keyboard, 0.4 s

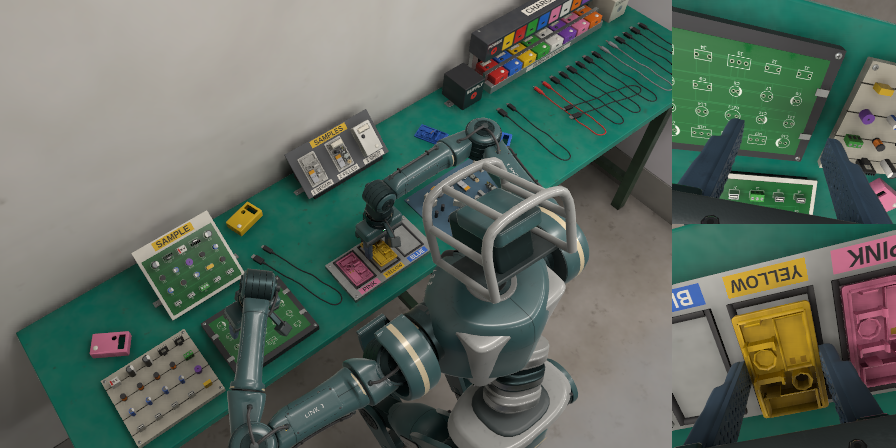R 60 1432 964, 1 100 -1, -80 1 -60, 53. L -241 1341 702, -24 97 9, -79 -14 -60, 60. Base. Camera 1474, -3 81 59, 100 3 0

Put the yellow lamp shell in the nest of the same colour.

R> f9 x3
